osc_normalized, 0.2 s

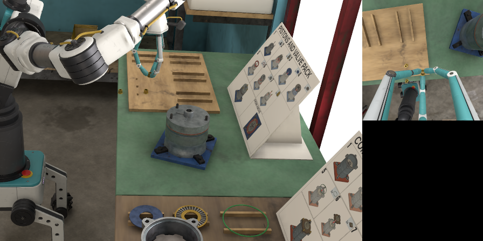R 523 -241 130, -1 1 -100, -62 -79 0, 9, tips 0 -10 199, 10 5 200, -10 6 199. Base. Camera 353 -1747 908, 16 83 -53, 99 -13 9

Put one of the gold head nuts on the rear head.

[0.063, -0.174, 0.117, -0.007, -0.007, 0.554, 1.00, 0.000, 0.000, 0.000, 0.000, 0.000, 0.000, 0.000, 0.000, 0.000, 0.000, 0.000, 0.000]
